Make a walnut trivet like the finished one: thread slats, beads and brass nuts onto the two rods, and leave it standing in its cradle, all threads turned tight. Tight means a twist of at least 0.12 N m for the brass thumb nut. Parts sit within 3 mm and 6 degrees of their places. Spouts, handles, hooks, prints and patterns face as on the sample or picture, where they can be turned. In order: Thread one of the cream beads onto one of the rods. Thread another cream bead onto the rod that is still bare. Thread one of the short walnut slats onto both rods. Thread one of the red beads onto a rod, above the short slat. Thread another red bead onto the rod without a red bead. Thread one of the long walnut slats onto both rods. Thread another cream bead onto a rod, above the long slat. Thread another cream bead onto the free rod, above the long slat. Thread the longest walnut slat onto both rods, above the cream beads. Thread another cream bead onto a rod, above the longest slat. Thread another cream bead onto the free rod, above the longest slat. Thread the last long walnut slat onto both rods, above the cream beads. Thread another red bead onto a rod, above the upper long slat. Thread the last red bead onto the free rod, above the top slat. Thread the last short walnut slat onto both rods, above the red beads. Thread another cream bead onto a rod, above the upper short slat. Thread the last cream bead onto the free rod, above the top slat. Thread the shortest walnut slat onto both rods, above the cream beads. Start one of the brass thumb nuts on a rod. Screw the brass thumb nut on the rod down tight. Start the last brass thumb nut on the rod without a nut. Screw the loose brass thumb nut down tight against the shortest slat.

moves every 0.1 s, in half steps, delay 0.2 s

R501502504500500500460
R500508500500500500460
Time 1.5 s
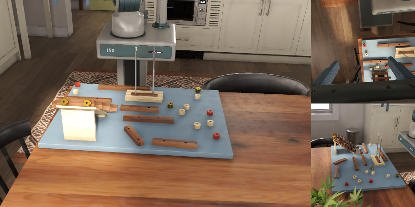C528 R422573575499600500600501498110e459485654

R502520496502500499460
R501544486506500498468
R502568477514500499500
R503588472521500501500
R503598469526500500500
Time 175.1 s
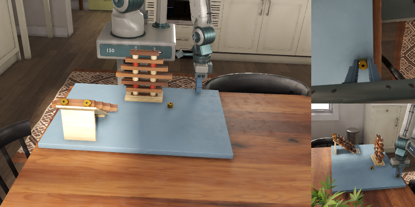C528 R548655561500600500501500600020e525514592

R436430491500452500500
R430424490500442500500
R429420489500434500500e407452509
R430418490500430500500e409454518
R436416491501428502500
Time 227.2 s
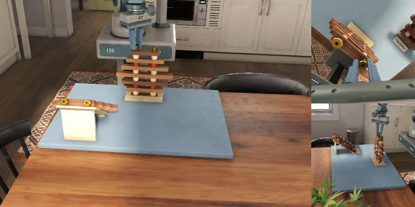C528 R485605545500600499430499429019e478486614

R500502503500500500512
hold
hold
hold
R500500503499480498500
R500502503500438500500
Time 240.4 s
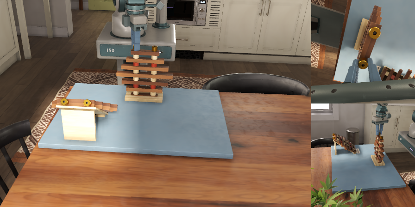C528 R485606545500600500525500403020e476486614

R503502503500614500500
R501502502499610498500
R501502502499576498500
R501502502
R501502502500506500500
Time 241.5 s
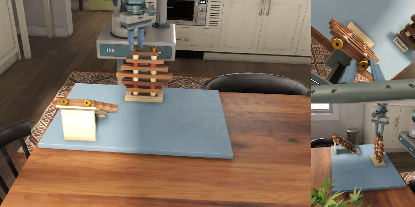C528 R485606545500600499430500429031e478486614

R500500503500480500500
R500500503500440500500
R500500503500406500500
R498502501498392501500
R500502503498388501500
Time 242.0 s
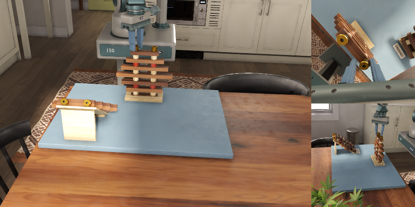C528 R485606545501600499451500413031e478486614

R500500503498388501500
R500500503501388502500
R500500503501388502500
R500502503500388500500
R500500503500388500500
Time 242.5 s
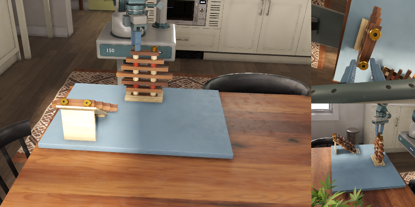C528 R485606545500600500544500410031e476486614

R500500503498388501500
R501502502498388501500
R500502503500390500500
R500500503501390502500
R500500503500388500500
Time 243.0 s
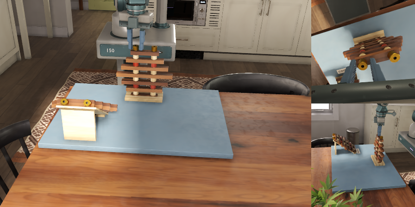C528 R485606545500600499599500486031e474486613

R500502503500388500500
R500502503500388500500
R501502502498388501500
R500500503498388501500
R500500503500388500500
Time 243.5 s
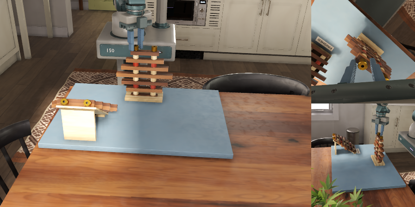C528 R485606545501600500567500574031e472486613

R500500503501390502500
R500502503500390500500
R500502503498388501500
R500500503500388500500
R500500503500388500500
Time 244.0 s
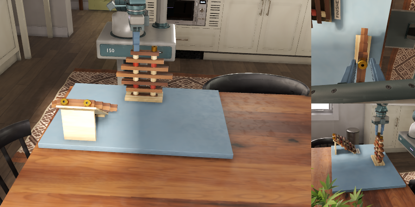C528 R485606545501600500477501597031e470486613

R500500503500388500500
R500502503498408501500
R500502503498448501500
R500502503500484500500
R500500503
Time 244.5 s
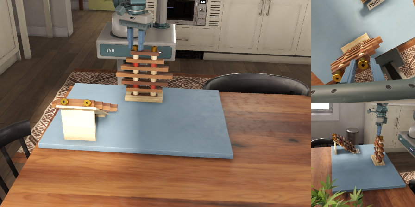C528 R485606545500600499410501543031e468486612

R500500503500502500469
hold
R500500503500500500500
hold
R501500502500520500500
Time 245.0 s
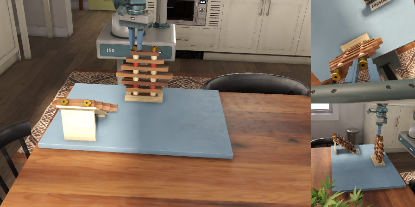C528 R485606545500600499409501541019e468486612

R500502503500562500500
R500502503499596498500
R500502503499610498500
R500502503500614500500
R500502503500614500500
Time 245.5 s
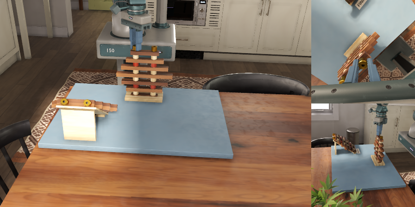C528 R485606545500600499437501577019e469486612

R500502503499614498500
R500502503499614498500
R500502503499614498500
R500502503500614500500
R500502503499614498500
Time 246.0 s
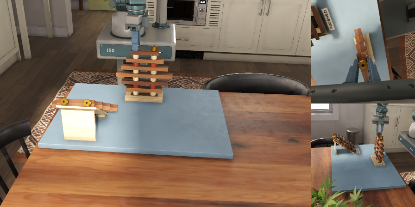C528 R485606545500600499530501595019e471486613

R500502503500614497500
R500502503500614497500
R501502502502614499500
R500502503500614500500
R500502503499614498500
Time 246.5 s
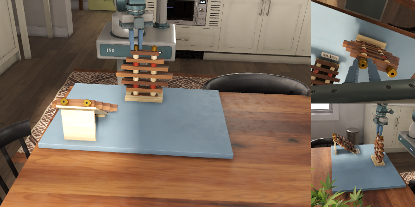C528 R485606545500600499596500526019e473486613

R500502503499614498500
R501502502500614500500
R501502502502614499500
R503502503500614500500
R503502503499614498500
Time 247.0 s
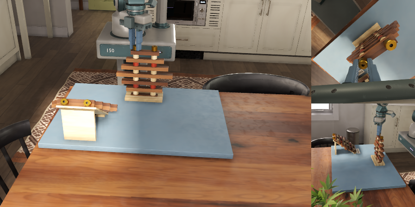C528 R485606545500600499575500433019e475486613

R503502503499614498500
R501502502499614498500
R501502502500614497500
R500502503500596500500
R500500503500556500500
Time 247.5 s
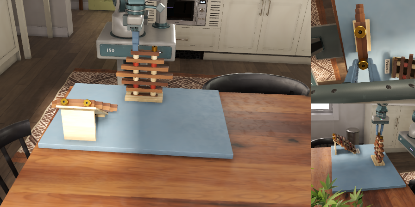C528 R485606545500600499486499401020e477486614

hold
hold
R500500503500528500500
R500500503500552500500
R500502503500544500500
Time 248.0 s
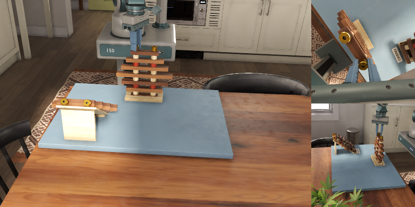C528 R485606545500600499453499412019e478486614

hold
hold
hold
R501502504500504500531
hold
R500500503
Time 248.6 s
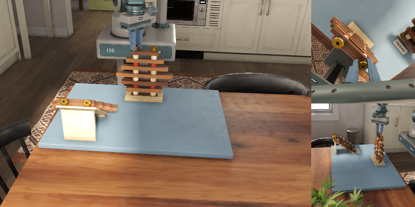C528 R485606545500600499434500425019e478486614

hold
R500492503
R500480503
R501456502
R500430503
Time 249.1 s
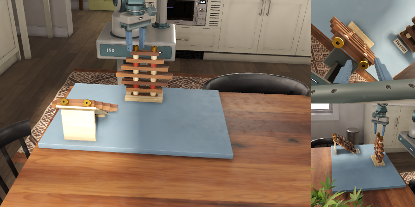C528 R485606545500600499432500426050e478486614

R500418503
R500422503
R500440503
R500460503
R501478504
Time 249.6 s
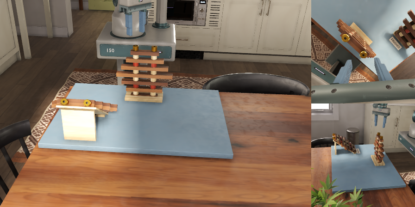C528 R485589545500600499432500426050e474484624

hold
hold
hold
hold
hold
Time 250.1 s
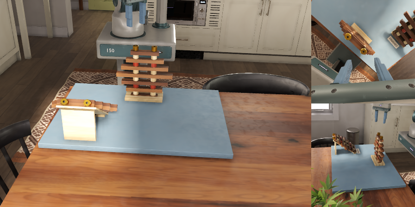C528 R485583545500600499432500426050e472484627

hold
hold
hold
hold
hold
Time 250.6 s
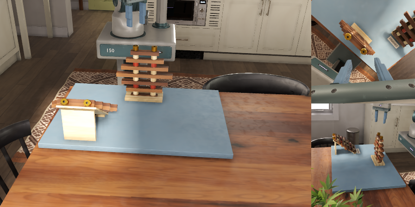C528 R485583545500600499432500426050e472484627

hold
hold
hold
hold
hold
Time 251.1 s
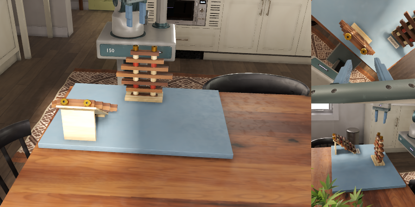C528 R485583545500600499432500426050e472484627

done
